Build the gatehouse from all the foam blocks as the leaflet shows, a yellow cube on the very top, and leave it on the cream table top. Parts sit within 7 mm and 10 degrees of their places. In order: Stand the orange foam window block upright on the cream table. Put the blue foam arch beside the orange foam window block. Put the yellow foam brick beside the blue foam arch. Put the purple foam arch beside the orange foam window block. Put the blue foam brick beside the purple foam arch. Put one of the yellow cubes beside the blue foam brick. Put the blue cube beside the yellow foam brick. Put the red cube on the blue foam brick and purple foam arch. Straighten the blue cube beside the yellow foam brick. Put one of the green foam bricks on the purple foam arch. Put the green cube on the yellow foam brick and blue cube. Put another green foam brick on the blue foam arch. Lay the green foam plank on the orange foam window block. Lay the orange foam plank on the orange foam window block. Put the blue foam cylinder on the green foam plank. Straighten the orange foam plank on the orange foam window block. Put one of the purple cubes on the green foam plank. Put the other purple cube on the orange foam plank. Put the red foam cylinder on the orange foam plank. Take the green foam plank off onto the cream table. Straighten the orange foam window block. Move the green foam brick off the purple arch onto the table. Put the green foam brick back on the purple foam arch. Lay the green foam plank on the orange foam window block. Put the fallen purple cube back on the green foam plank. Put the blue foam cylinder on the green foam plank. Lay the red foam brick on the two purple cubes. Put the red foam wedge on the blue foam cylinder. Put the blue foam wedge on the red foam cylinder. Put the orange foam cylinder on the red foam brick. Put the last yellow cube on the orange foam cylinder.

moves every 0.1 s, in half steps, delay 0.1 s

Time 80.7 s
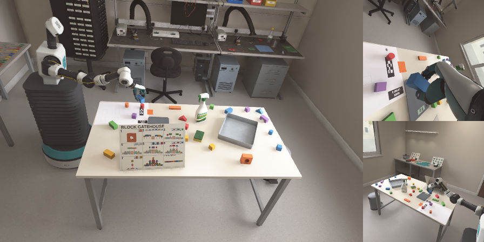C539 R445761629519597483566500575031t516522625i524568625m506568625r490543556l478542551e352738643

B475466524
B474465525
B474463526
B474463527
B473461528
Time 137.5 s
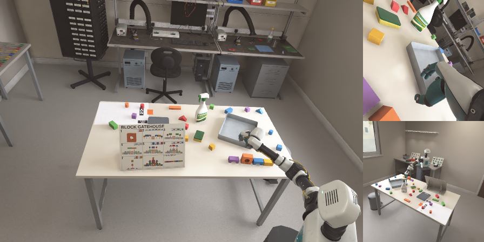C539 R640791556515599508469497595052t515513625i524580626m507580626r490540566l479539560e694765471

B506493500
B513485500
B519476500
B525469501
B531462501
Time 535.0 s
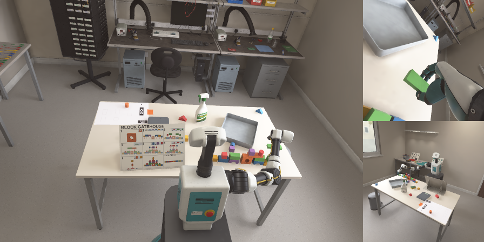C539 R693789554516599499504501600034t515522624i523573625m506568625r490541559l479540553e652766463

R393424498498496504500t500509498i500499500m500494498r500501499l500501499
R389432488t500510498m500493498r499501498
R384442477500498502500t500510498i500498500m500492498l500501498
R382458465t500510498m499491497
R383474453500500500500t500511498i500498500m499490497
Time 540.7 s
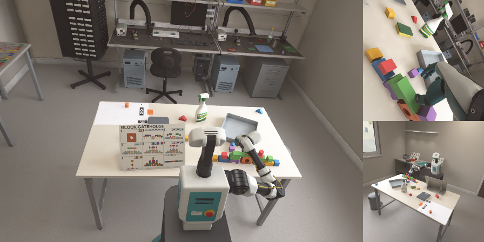C539 R627783539519598511459498591051t515514624i523579625m506580625r490540566l478539560e654775447

R488504527504458497500
R488504527504458499500
R488504527504458497500
R490504527504458497500
R490506527504456497500
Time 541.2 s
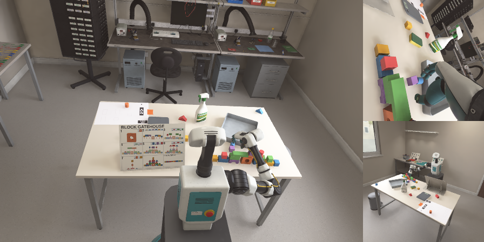C539 R625785546516597521428497569051t515514624i523579625m506580625r490540566l478539560e650777453

R490508527504456497500
R493510525504456497500
R493512523504458497500
R493514521504458497500
R491516519504458497500
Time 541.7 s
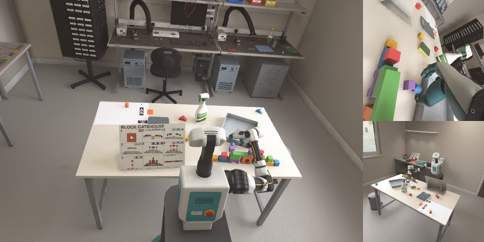C539 R624788552510595528410497542051t515514624i523579625m506580625r490540566l478539560e643780462

R494520517504456497500
R494522513504456497500
R497522508504460497500
R498520504504464497500
R498516502502472496500
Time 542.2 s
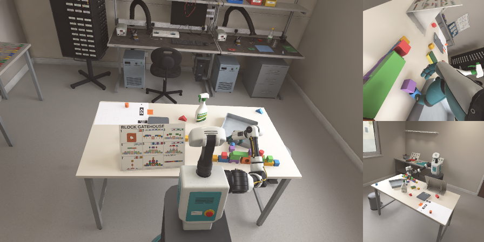C539 R622795556501594534400499507051t515514624i523579625m506580625r490540566l478539560e637780469

R498510500502482498500
hold
hold
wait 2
R498496498500498500500
hold
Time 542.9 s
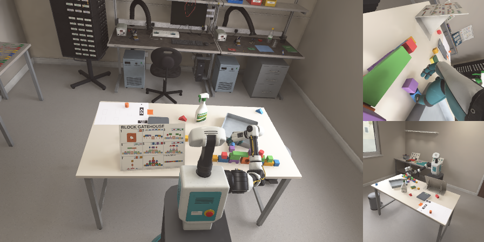C539 R622796556500594534400499501051t515514624i523579625m506580625r490540566l478539560e636780471

hold
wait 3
R501498496
R502498496500502498500
hold
hold
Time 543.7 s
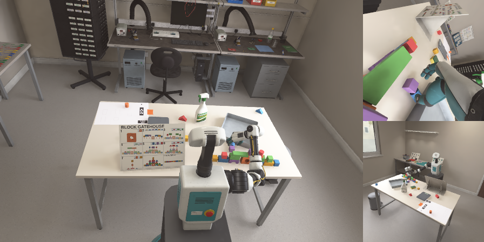C539 R623796556500594534400500501051t515514624i523579625m506580625r490540566l478539560e636780470

hold
R496518501
R495540505
R495552505
R498546502
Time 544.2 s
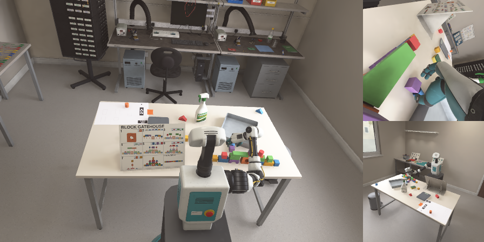C539 R622804557500594534400500501051t515514624i523579625m506580625r490540566l478539560e634782470

R496538499
R498526498
R498514498
hold
hold
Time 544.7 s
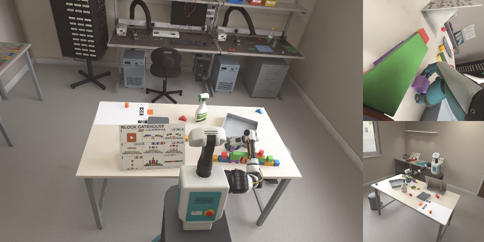C539 R622809557500594534400500501051t515514624i523579625m506580625r490540566l478539560e633785469

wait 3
Rt500505500i500495500m500495500
hold
Rt500505500i500495500m500495500
Rt500504500i500496500m500495500
Rt500504500i500496500m500496500
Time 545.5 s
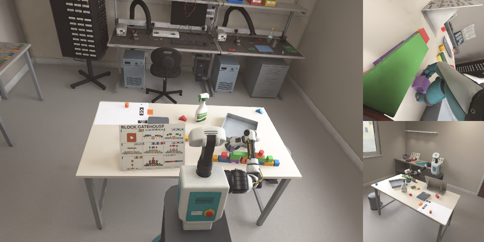C539 R622809557500594534400500501039t515519624i523574625m506574625r490540566l478539560e633785469

Rt500504500i500496500m500496500
Rt500504500i500496500m500495500
Rt500504500i500496500
Rt500501500i500501500m501500500
Rt500506499i500499500m500499499r500500499l500501499
Rt500510497i500497499m500497498r500500497l501500497
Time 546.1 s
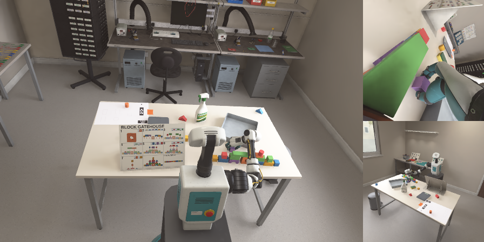C539 R622809557500594534400500501032t515523625i524570625m506570625r490540565l478539559e633785469

Rt501512497i499495499m500495498l501501497
R498486498t501510498r500500497
R498470498t501510498i499494499m500494499r500500497l501501497
R499454496500504500500
R499446494500512500500r500500497l500500498
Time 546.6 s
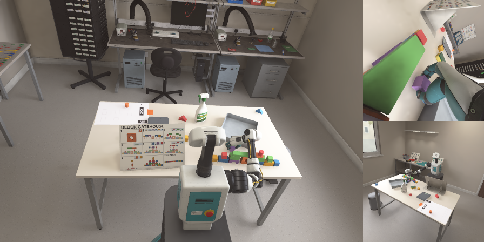C539 R622804557501594534400500503031t515524624i523570625m507570625r490540561l479540555e634783469

R501446490500524500500r500501497l500500498
R504452486500534500500
R507460481500540500500r500501498l500501498
R509464477500542500500
R509466475500544500500
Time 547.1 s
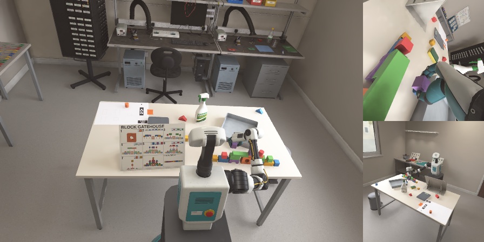C539 R625794553511594532405500532031t515524624i523570625m507570625r490541558l478541552e641782462

R512466473500544500500i500494499r500501498l500501499
R512468473500544500500
R512468471500544500500
R512468471500544500500m499494498r499502499
R512468471500544500500
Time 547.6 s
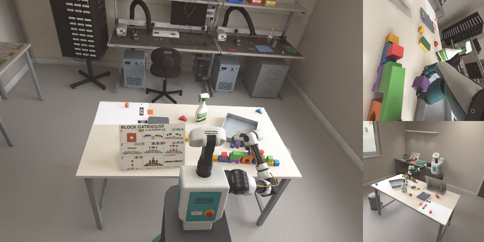C539 R628788547521594527421500561031t515524624i524569625m506570625r490542556l478542551e650777452

R514468474500544500500
R514470474500544500500
R514470474500544500500
R512468473500544500500
R512468473500544500500
